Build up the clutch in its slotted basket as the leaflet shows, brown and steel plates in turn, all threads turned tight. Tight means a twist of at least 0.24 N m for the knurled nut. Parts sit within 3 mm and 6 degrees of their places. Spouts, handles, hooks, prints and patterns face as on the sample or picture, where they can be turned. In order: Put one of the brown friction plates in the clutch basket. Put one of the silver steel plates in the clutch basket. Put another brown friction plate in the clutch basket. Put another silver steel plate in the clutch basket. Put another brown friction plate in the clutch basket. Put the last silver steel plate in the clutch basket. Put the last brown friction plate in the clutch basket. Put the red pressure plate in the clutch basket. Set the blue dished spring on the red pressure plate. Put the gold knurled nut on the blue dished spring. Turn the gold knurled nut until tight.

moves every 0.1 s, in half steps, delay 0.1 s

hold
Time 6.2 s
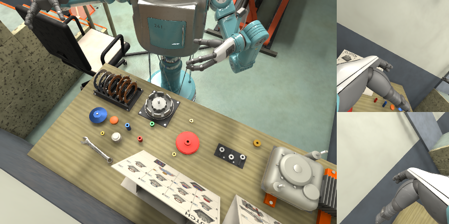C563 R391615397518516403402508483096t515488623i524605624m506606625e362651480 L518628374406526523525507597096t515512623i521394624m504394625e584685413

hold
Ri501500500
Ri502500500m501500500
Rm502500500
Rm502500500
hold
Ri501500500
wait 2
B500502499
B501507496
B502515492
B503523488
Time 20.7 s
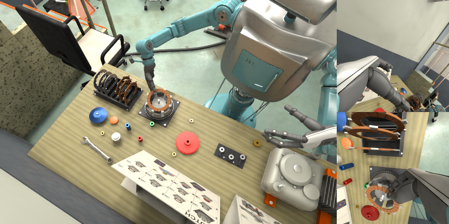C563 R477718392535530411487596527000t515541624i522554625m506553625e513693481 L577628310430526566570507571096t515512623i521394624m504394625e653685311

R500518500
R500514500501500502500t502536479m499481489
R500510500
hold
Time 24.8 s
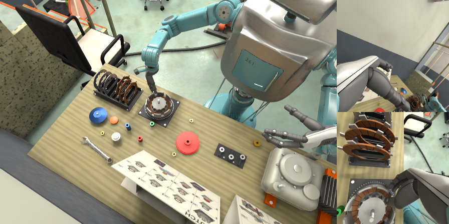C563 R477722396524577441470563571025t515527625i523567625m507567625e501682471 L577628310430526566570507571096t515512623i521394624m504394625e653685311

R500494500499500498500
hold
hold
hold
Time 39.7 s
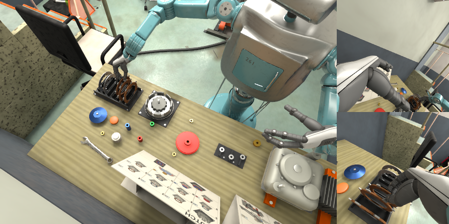C563 R435711407502592460411520542007t515536624i523558625m506558625e495661479 L577628310430526566570507571096t515512623i521394624m504394625e653685311

Rt500503500i500496500m500495500
Rt500499500i500496500m499500500
Rt500501500i500498500m500499500
Rt502516494i499495497m499493496
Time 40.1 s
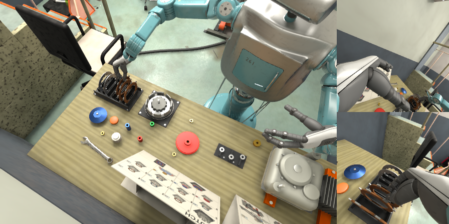C563 R435712407501592460411519542002t515537625i524554625m506554626e495661479 L577628310430526566570507571096t515512623i521394624m504394625e653685311

Rt504531485i497488494m499485492
Rt506540477i496483491m498481488
R500496500t505537479i495482491
R502492499501502504500
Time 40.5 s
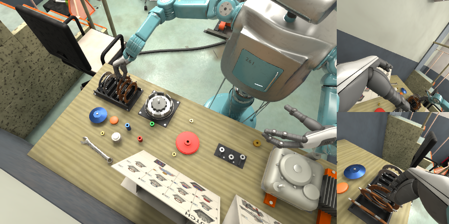C563 R435712407501592460411519542000t515540623i523553625m505553625e495661479 L577628310430526566570507571096t515512623i521394624m504394625e653685311

R503486497505504509500
R505478496509506516500
R503464497510508521500
R504448499507508520500
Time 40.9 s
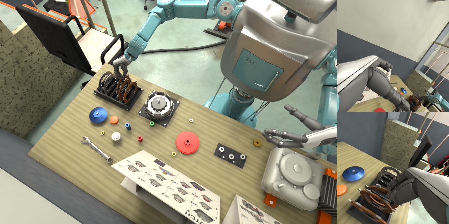C563 R435709406494593463411512545000t516540623i526551624m507553625e495661478 L577628310430526566570507571096t515512623i521394624m504394625e653685311

R504432502499506517500
R503416503489504515500
R503406503480502514500
R505400503474502512500
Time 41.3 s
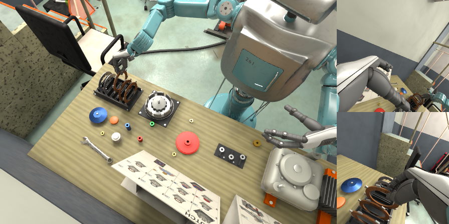C563 R435695407480591463413501549000t516540623i526551624m507553625e495658480 L577628310430526566570507571096t515512623i521394624m504394625e653685311

R510408499472502508500
R516422497475502498500
R523440493477502485500
R529456491479504476500
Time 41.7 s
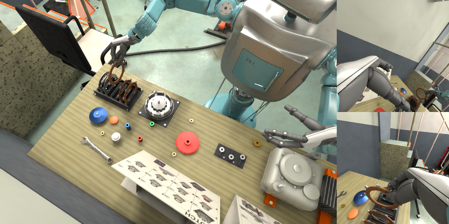C563 R437676406475581448413506550000t516540623i526551624m507553625e496650486 L577628310430526566570507571096t515512623i521394624m504394625e653685311

R535470489481504469500
R536478487481504466500
R536488487483504465500t506536478
R536500487483504465500e500494503
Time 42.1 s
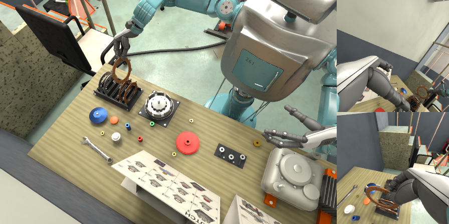C563 R445668404490577437419531550000t516540623i526551624m507553625e496649485 L577628310430526566570507571096t515512623i521394624m504394625e653685311

R536516487483502465500
R538528489483504465500
R538538489483504465500
R538540489483504465500
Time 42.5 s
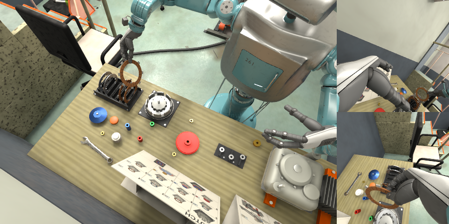C563 R454671400507569428432556547000t516540623i527551624m507553625e496648486 L576628310430526566570507571096t515512623i521394624m504394625e653685311

R536544487483504465500t506536479i492483491
R536548487481504466500
R538560489481504466500
R539574487483504465500
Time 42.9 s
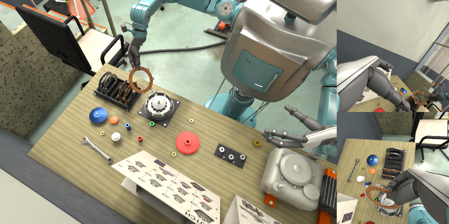C563 R462680397521555419450577540000t516540623i526552624m507553625e498645490 L577628310430526566570507571096t515512623i521394624m504394625e653685311

R539588487483504465500
R539598487483504465500
R536598490484502469500
R533590490485502470500
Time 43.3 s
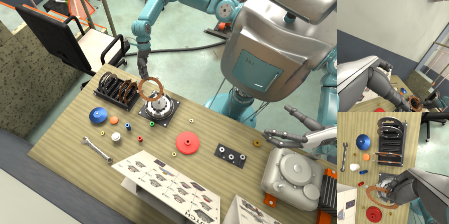C563 R471697395530538413473591531000t516540623i526552624m507553625e499645491 L577628310430526566570507571096t515512623i521394624m504394625e653685311

R526570491489502478500
R516544494494502487500i493482490
R509522498496502493500
R504510499
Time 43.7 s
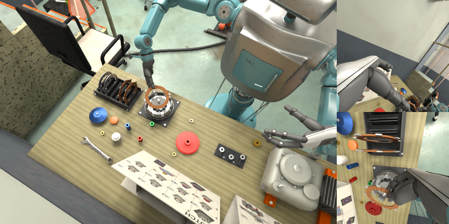C563 R476711393534526410489597523000t516540623i525552624m507553625e499651490 L576628310430526566570507571096t515512623i521394624m504394625e653685311

R502504499
hold
hold
R500504500
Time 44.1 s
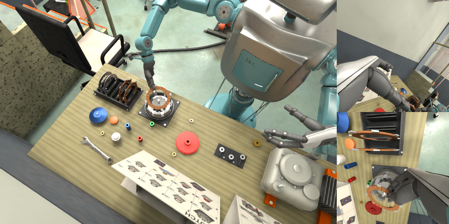C563 R477713392534524409491597523000t516540623i523553625m507553625e499652489 L577628310430526566570507571096t515512623i521394624m504394625e653685311

R502510499
R500522497
R502528496503502500500
R503530497
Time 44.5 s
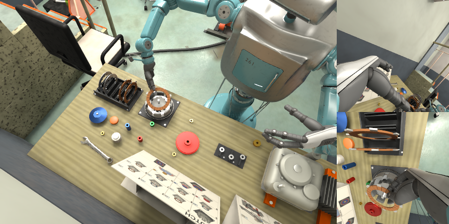C563 R477716392534525409491597523000t516540623i523553625m507553625e498653489 L577628310430526566570507571096t515512623i521394624m504394625e653685311

R503526497
R500522500
R500518500
R500512500
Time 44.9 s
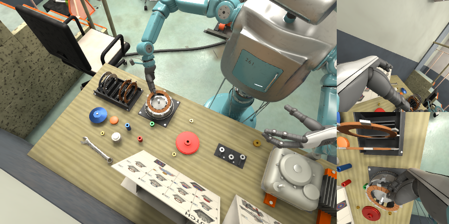C563 R477721392534526409491597524000t516540623i523553625m507553625e498657488 L577628310430526566570507571096t515512623i521394624m504394625e653685311

R500506500
hold
R500502500
hold
hold
